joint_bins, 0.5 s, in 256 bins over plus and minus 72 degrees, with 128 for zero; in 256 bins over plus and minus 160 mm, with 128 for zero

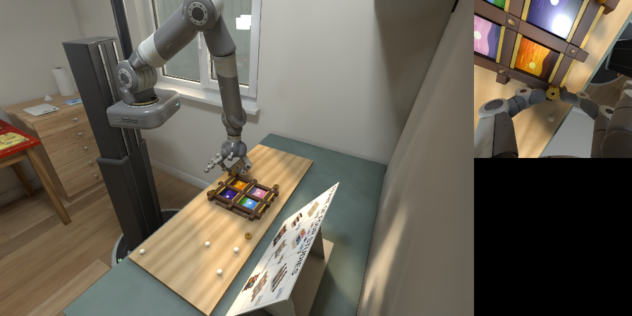R joints 16 49 19 128 -77 17 -113, 444 18 63, 0 0 -100, -100 3 0, 23, tips 0 -24 158, 30 125 157, 0 23 160, -30 125 156. Torso joints 885. Base. Camera 622 -885 729, -15 83 -54, 98 19 1

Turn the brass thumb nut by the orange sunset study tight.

128 128 128 128 128 128 128 6 128 136 125 128 124 132 128 114 122 128 124 132 128 128 128 128
